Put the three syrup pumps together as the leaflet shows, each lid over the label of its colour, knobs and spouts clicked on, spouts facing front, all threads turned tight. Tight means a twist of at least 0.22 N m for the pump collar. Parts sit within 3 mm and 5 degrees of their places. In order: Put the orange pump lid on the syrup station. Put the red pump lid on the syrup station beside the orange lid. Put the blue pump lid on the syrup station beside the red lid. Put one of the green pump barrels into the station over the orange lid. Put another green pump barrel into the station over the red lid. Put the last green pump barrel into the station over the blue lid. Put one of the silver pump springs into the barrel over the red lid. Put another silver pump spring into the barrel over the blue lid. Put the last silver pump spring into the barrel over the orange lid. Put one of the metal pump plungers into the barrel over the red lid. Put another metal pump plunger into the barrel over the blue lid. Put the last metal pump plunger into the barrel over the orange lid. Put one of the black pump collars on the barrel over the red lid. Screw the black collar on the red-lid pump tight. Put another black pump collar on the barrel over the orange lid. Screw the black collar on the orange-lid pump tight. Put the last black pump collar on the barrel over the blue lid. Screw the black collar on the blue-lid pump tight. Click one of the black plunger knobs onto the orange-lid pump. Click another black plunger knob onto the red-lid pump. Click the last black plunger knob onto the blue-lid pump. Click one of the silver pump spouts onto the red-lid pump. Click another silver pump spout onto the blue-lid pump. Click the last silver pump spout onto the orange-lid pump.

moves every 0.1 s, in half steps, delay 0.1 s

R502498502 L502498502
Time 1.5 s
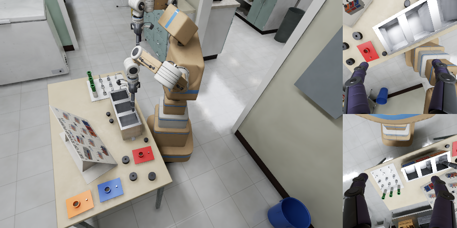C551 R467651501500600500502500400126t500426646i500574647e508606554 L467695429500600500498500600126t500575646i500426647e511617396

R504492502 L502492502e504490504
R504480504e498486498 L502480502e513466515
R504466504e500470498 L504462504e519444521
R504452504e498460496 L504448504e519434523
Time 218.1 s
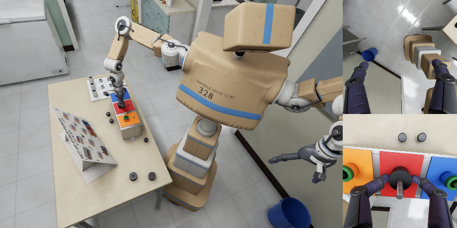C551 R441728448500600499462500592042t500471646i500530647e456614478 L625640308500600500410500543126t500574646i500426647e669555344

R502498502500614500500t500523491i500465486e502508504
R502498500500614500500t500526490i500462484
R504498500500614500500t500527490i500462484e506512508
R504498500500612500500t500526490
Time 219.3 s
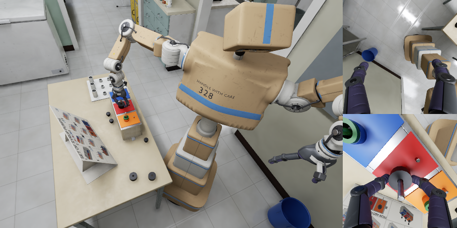C551 R441729448500600499583500445038t500473645i500528646e460620482 L625640308500600500410500543126t500574646i500426647e668555343

R502498500500614500500
R502498500500614500500
R502498500500614500500e508514506
R502498500500612500500
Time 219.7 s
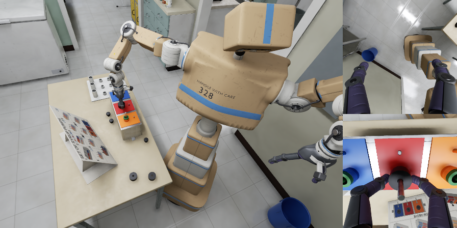C551 R441729448500600500516500401038t500473645i500528646e462623484 L625640308500600500410500543126t500574646i500426647e668555343

R502498500498614500500e512518509
R502498500498614500500e512522507
R502498500500614500500
R500498500500616500500e510520505
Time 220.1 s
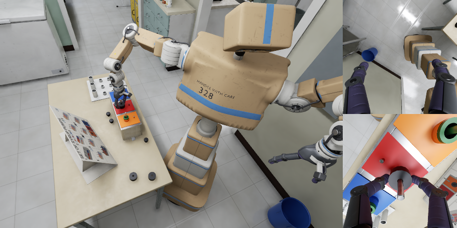C551 R442729448500600500448500415038t500473645i500528646e463626485 L625640308500600500410500543126t500574646i500426647e668555343

R500498500500614500500
R500498500500612500500e514524507
R500498502500612500500
R500498502500614500500
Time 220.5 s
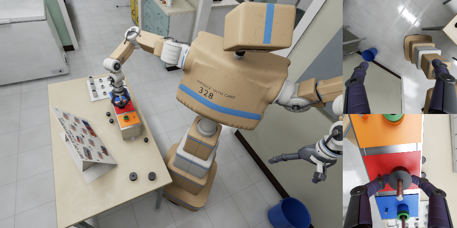C551 R441729448500600500402500480038t500473645i500528646e465630486 L625640308500600500410500543126t500574646i500426647e668554343

R500498502500606500500e514524505
R502498500500568500500
R502498500500526500500
hold
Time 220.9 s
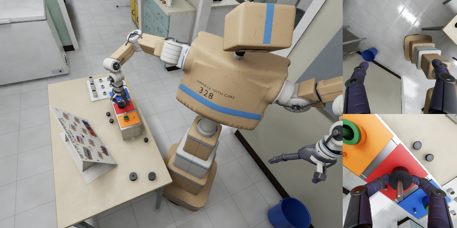C551 R441729448500600500408500539038t500473645i500528646e468635487 L625640308500600500410500543126t500574646i500426647e668555343

hold
R502496500t500520493i500471489
R502496502500494502500t500507499i500489498
R502496502498458502500t500499500i500501500
R502496500500416500500t500497500i500503500
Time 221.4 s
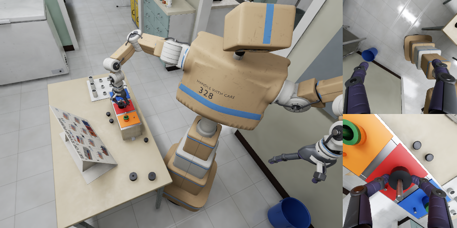C551 R441729448500600500404500529041t500471646i500529646e468634487 L625640308500600500410500543126t500574646i500426647e668555343

R502496500500394500500t500496500i500505500e486478495
R502496502500392500500t500493500i500507500
R502496502500392500500i500505500e492484498
R502498502500390500500
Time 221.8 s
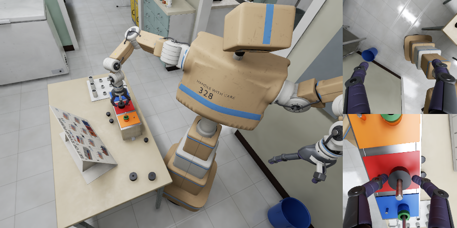C551 R441729448500600500412500453053t500465646i500535646e465629486 L624640308500600500410500543126t500574646i500426647e668555344

R502498502500392500500t500499500
R504496500500390502500e490478495
R504496500500390502500
R502496500500392500500e492486496
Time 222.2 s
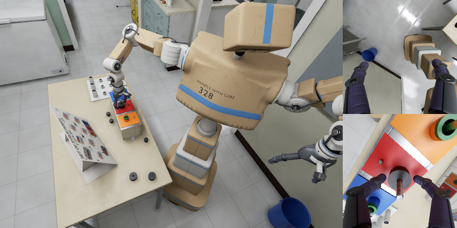C551 R441729448500600500470500405055t500464646i500535646e463625485 L624640308500600500410500543126t500574646i500426647e668554343

R502498502500390500500
R502498502500390500500
R504496500500390500500e490486491
R504496500500390500500
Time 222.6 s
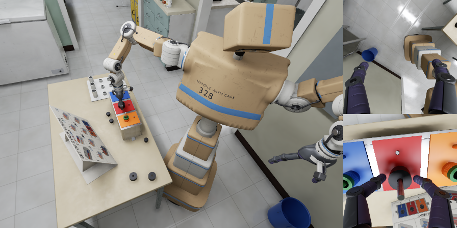C551 R441729448500600500547500411055t500464646i500535646e461622483 L625640308500600500410500543126t500574646i500426647e668555343

R502496500500388502500
R502498500500392502500e494488496
R504498502500390500500
R502496502500390500500
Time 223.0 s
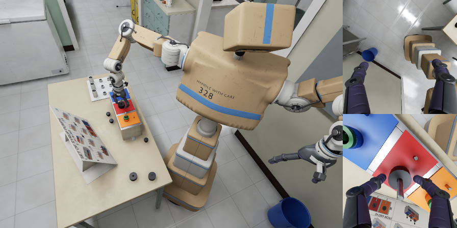C551 R441729448500600500596500472055t500464646i500535646e459619482 L625640308500600500410500543126t500574646i500426647e669555344

R502496500500392500500e494492494
R502496500500390502500
R502498502500392502500
R504498502500392500500t500505500i500495500
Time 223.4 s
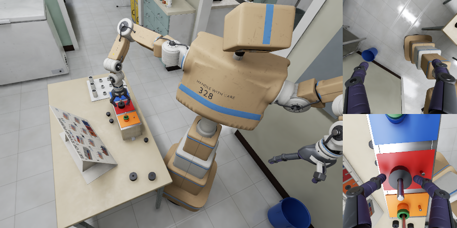C551 R441729448500600500588500548055t500464646i500535646e458617480 L625640308500600500410500543126t500574646i500426647e668555344

R502496500500390500500e498496494
R502496500500398500500t500505500
R502496502500436500500t500505500i500495500
R504498502500474500500t500505500i500495500
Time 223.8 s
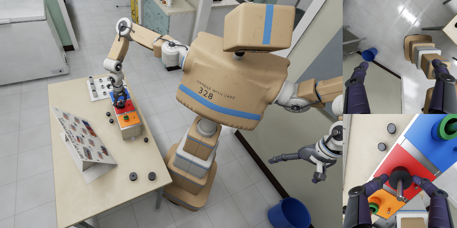C551 R441729448500600500541500591046t500469646i500531646e457616479 L625640308500600500410500543126t500574646i500426647e668555344

Rt500505500
Rt500505499i500493499
R502496500500504500500t500514496i500478494
R502498500500514500500t500524491i500465486
